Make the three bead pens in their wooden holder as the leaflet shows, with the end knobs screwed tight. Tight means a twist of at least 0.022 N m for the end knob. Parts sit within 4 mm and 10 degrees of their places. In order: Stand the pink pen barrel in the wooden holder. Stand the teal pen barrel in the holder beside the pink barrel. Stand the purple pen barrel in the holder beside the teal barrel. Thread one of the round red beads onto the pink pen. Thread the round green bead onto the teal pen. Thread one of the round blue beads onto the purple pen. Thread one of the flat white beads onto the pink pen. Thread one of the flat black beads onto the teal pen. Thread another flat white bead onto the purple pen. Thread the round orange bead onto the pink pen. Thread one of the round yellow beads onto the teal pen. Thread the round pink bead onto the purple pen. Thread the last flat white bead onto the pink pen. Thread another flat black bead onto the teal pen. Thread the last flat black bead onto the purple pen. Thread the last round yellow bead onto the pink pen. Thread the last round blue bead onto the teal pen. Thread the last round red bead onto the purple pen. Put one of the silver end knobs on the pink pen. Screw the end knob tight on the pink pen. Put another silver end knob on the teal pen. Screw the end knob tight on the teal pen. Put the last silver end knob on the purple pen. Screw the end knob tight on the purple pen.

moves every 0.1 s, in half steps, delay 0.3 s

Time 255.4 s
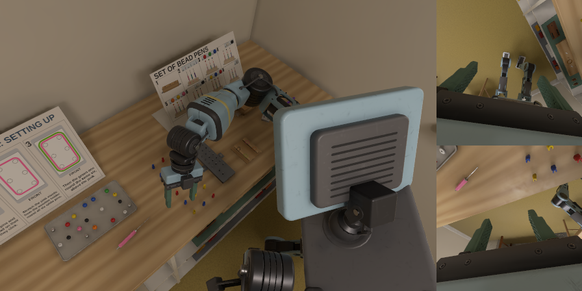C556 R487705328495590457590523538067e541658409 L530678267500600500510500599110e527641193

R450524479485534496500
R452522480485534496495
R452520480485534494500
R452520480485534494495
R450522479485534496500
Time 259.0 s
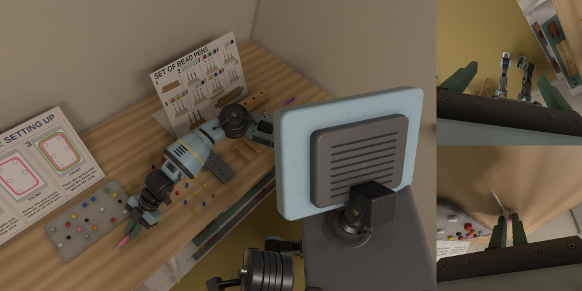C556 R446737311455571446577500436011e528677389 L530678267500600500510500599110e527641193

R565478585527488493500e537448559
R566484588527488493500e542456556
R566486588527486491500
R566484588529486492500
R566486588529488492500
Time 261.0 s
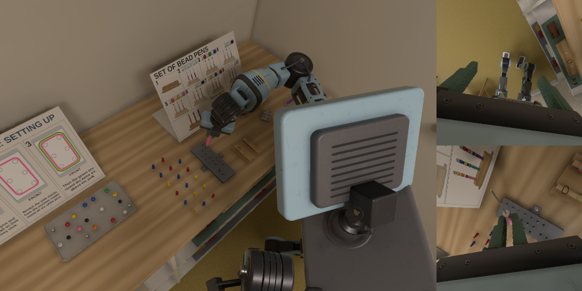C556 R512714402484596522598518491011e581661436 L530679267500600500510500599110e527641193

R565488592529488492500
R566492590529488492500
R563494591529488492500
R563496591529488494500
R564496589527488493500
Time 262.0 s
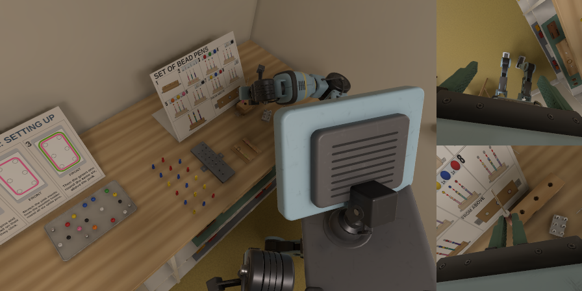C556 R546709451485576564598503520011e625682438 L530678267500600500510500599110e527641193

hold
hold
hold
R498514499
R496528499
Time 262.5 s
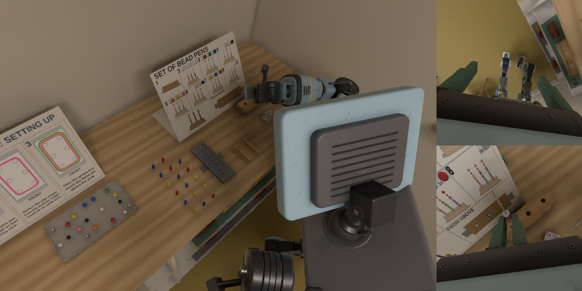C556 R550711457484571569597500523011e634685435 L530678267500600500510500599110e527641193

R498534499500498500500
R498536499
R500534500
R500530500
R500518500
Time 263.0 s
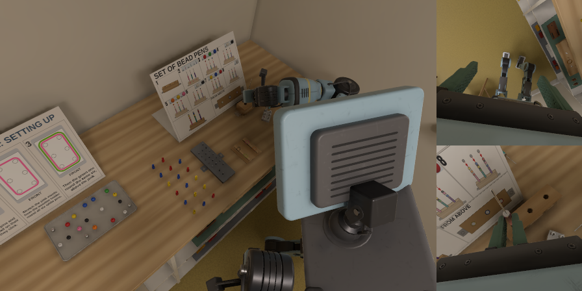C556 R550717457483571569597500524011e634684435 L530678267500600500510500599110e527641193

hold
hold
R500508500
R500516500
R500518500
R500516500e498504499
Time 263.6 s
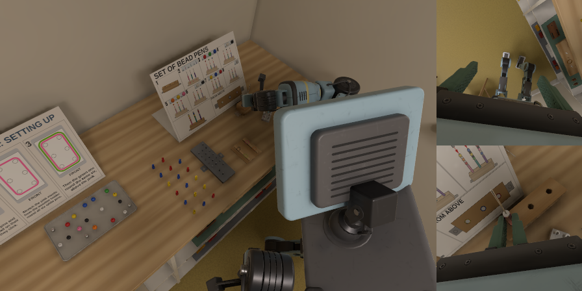C556 R550722457483571568597500524011e635684435 L530678267500600500510500599110e527641193

R500510500e496508499
hold
hold
R500500500500500500517
hold
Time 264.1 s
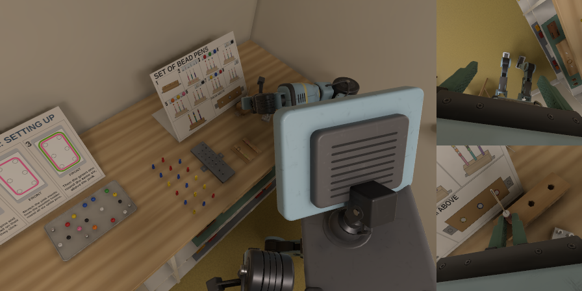C556 R550726457483571569597500524011e635684435 L530678267500600500510500599110e527641193

hold
hold
hold
hold
R504484487
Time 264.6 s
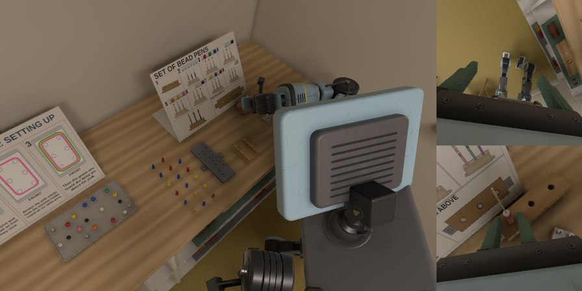C556 R550726457483571569597500524028e635684435 L530678267500600500510500599110e527641193

R506472473499502502500
R507472469493510504500
R508480473484520506503
R507486477481526507500
R507488477481528507500
R505488474479528508500
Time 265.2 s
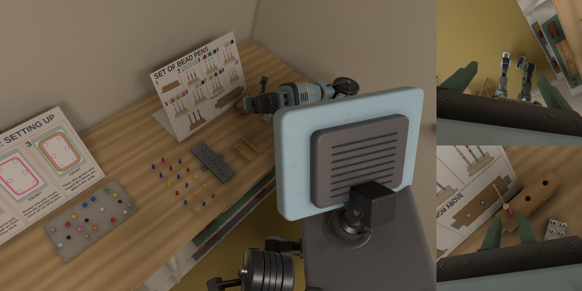C556 R551721451486574565599504516029e633684436 L530678267500600500510500599110e527641193

R505490474479528508500
R505490476481528509500e484482506
R505490476481528509500e488478505
R504490472479528508500
R504488472479526508503
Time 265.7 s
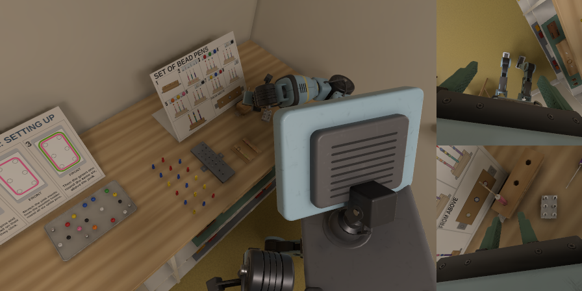C556 R553718445495584554599512491031e629683437 L530678267500600500510500599110e527641193

R503488474481526509500
R503490474481528509500
R503490474479528508500
R503490474479528508500
R503490474481526509500e506492500
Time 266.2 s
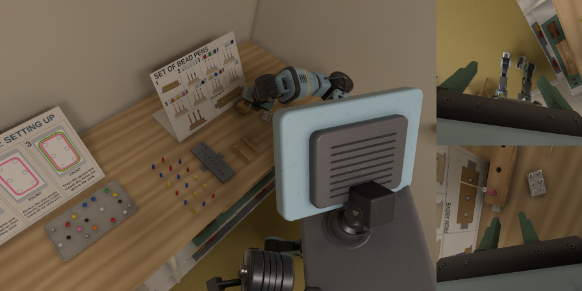C556 R554715438500592538592516463034e627681438 L530678267500600500510500599110e527641193

R503490476481524507500e506486500
R502494486489516503500
hold
hold
hold
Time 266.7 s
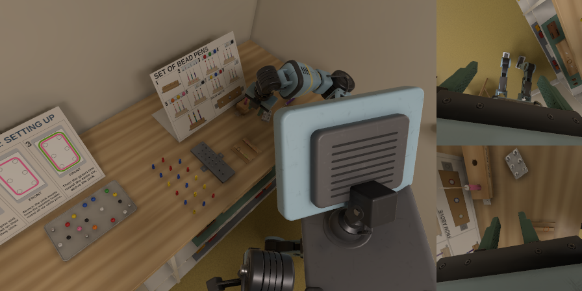C556 R555712431500598521579513439034e627679438 L530678267500600500510500599110e527641193

R509502507501514502500
R516506515503530505500e522492496
R522506519505538506500e525480493 Le502498501
R522506517505538504500e523474492
R520506516503536503500e521482493
R520504518505536504500e519480493
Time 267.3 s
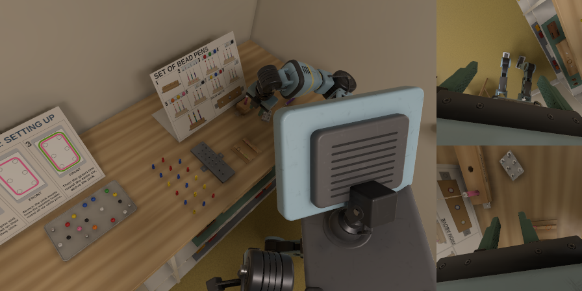C556 R557713433501598522568515428034e631677437 L530678267500600500510500599110e527641193

R520504518505538504500e521480493
R520506516505536506500
R520506516505536506500e521486492
R522506519503538503500e519484493
R522506519503538503500
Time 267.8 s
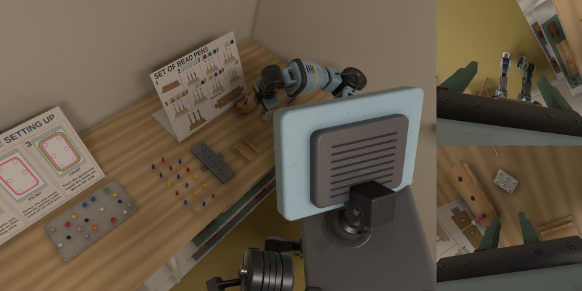C556 R563714438506597525538521410034e636672435 L530678267500600500510500599110e527641193

R520506516505536504500
R520506516507536504500
R520504518507536506500e513480491
R522504519509536507500
R522506517509534505500
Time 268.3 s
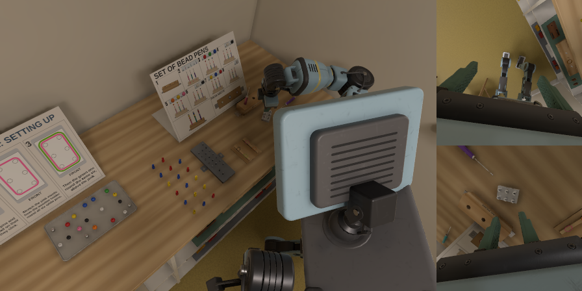C556 R568716442510596526507525403034e639669434 L530678267500600500510500599110e527641193

R520506516509534505500
R520506518509536507500
R520506516509536507500
R520506516509536507500
R520506518509536505500e509504496
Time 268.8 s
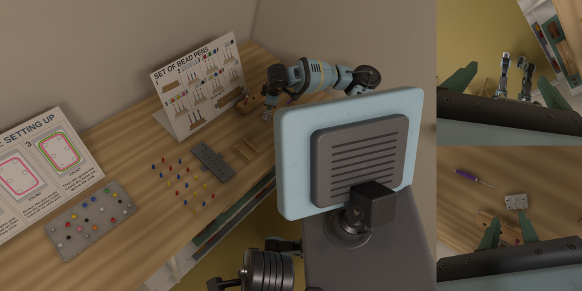C556 R573717447515595529473532409034e643666431 L530678267500600500510500599110e527641193

R520504518509536505500e509504496
R520504516509536507500e510502495
R522506517509534507500e508498494
R522506517510534507500e508500494
R520506516512534508500e508498494
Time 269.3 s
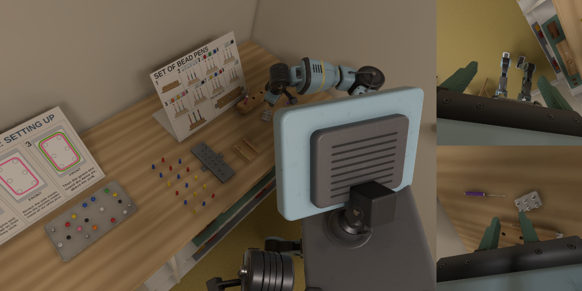C556 R579719452520593531439536429034e646666430 L530678267500600500510500599110e527641193

R520506518512534508500e506502495
R520504518512534508500
R520504516512534508500
R522506517513534506500
R520506516512534508500
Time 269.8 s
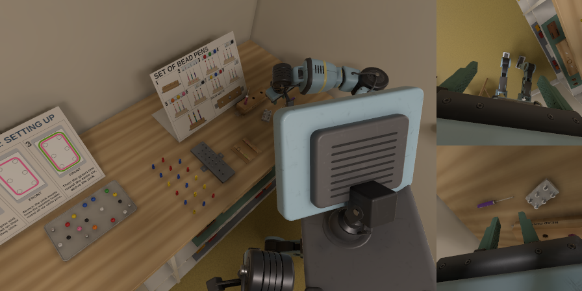C556 R585720456524591533420538454034e649666428 L530678267500600500510500599110e527641193

R520506516512534508500
R522506517512534508500e503504497
R522506517512534508500e507508496
R520504518512534508500e502508499
R520504518514534508500
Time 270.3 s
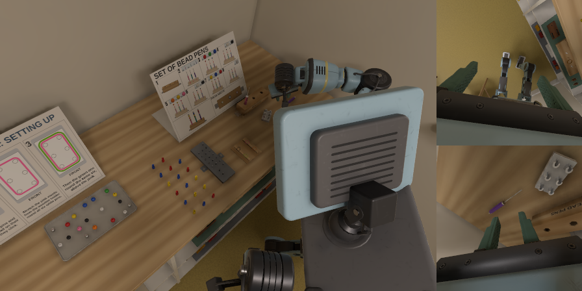C556 R590722461528589535407535487034e651665427 L530678267500600500510500599110e527641193

R520506516514532508500
R520506516516532509500
R520506516516532509500
R520506516516532509500
R520508516516532509500e505510497
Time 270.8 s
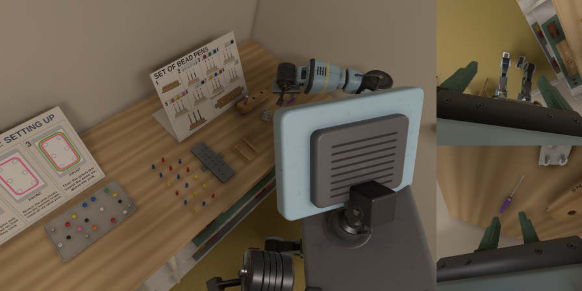C556 R596723466533587537406526522034e652666426 L530678267500600500510500599110e527641193

R520508516516532509500e502512499
R518510516516532509500e500510500
R518512516516532509500e500508500
R513516512514530508500e499510502
R510518507513526506500
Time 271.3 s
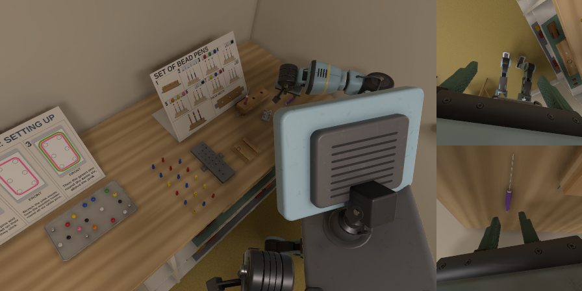C556 R602725470537584539416513553034e654668425 L530678267500600500510500599110e527641193

R505512504507514504500
hold
R500500500500500500500
hold
R497500503
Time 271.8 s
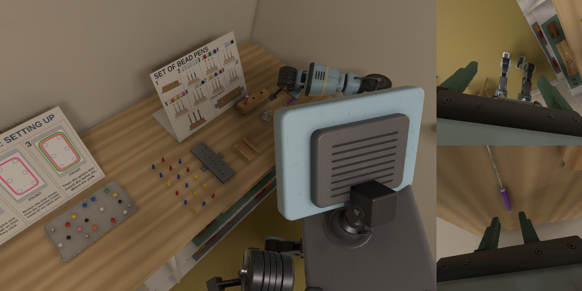C556 R605729473541582539431500572034e654670425 L530678267500600500510500599110e527641193

R486498519500490500500
R474496538502478501500
R464496554502470501500
R457494563502466499500
R454494566504464499500e480504513
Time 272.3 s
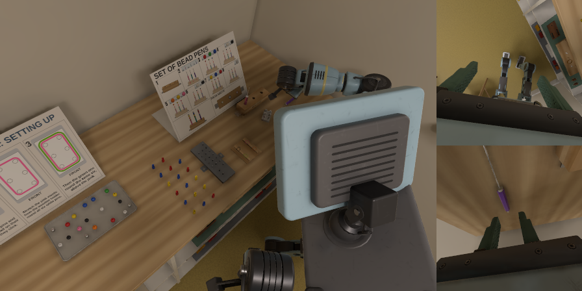C556 R603729476539582542427500569034e652669426 L530678267500600500510500599110e527641193

R454494566504462501500e482508512
R454492566502462501500e482508512
R452492565502462501500
R451494563504462501500
R447494560504462501500
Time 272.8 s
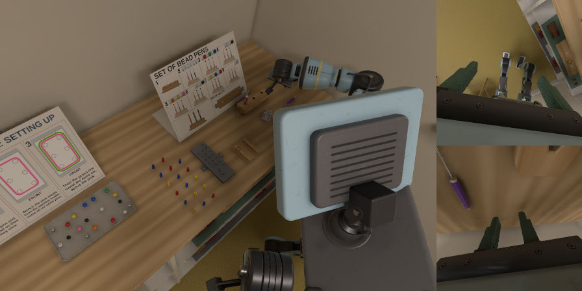C556 R591727493524581554409499541034e646670430 L530678267500600500510500599110e527640193

R444494557504462501500
R441496554504464501500
R436496550504464501500
R431496545502462501500e458514517
R430498540502462501500
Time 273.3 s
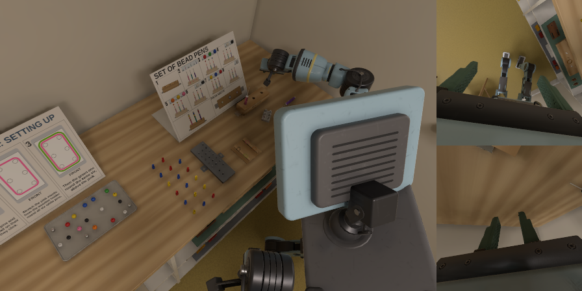C556 R578726508505580560401498511034e640671433 L530678267500600500510500599110e527640193

R427498535504462501500
R426498533504462501500
R427498531504462501500
R427500529504464501500
R425500528502464501500
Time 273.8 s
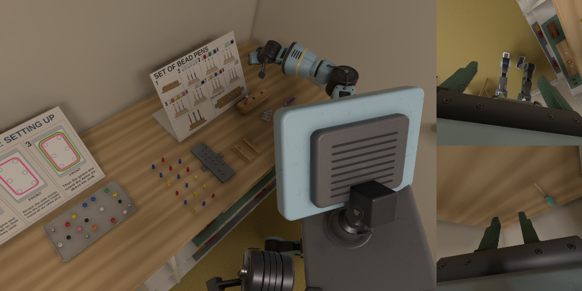C556 R560726520484579560403498476034e628673438 L530678267500600500510500599110e527641193

R425504528502464501500
R432508528502464501500
R448514521504472499500
R468518511504480501500
R486512506502488501500
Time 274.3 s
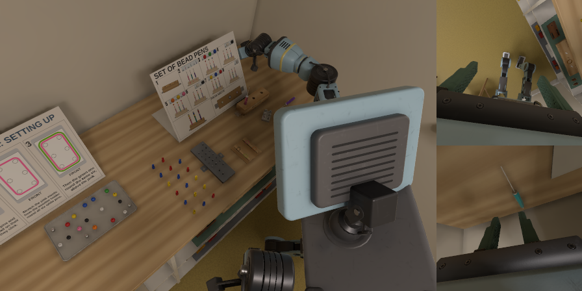C556 R539726528464577552417499444034e609675441 L530678267500600500510500599110e527641193

hold
hold
hold
R501516498500500500496
R501532496500498500492
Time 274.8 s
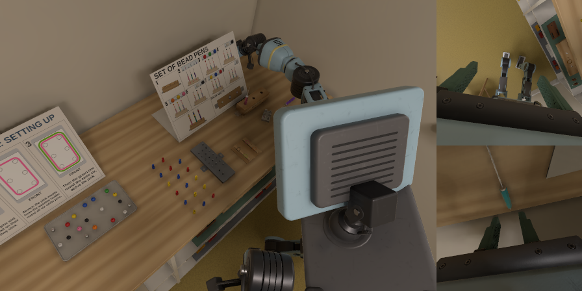C556 R532729532456577547427500431034e596678441 L530678267500600500510500599110e527641193

R502542494
R504542495
R503534497
R500524500
R500512500
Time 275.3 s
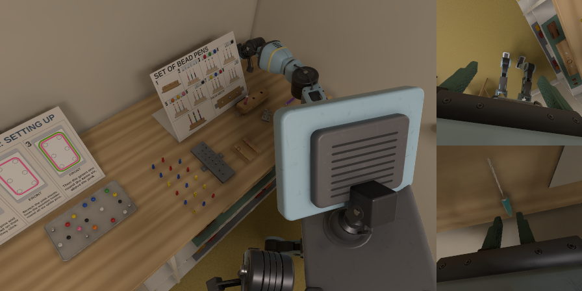C556 R532735531455577546428500431026e597680441 L530678267500600500510500599110e527641193

R500504500
hold
hold
R500502500500500500474
hold
hold
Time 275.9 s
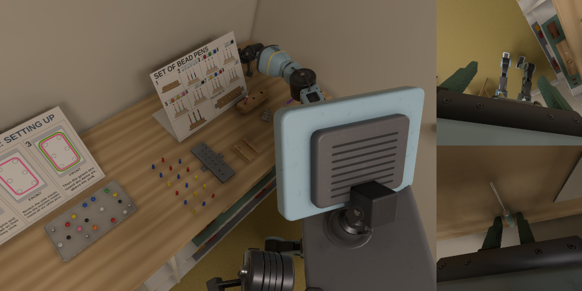C556 R532740530455576546428500431026e596681440 L530678267500600500510500599110e527641193

hold
hold
hold
R498484499498502499500
R501464498494504500500
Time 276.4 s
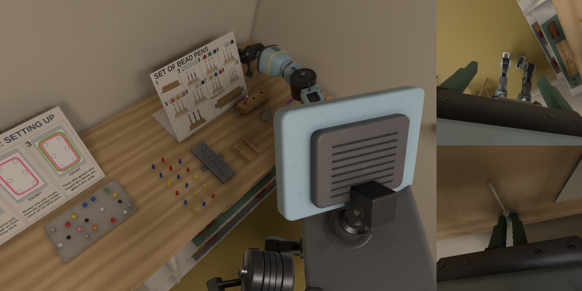C556 R532740531455576547428500431012e596681440 L530678267500600500510500599110e527641193

R511458491484510499500
R518462482475516501500
R523468478470520502500
R529474473468522501500
R529476471469522499500
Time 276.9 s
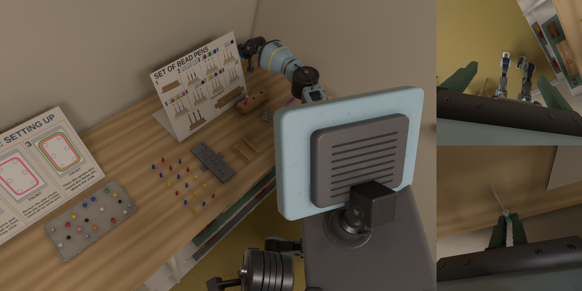C556 R533733529458580542424494435011e597679441 L530678267500600500510500599110e527641193

R530478469469520499500
R530478469469520499500
R530478469468522501500
R530478467470522502500
R530478467471520500500
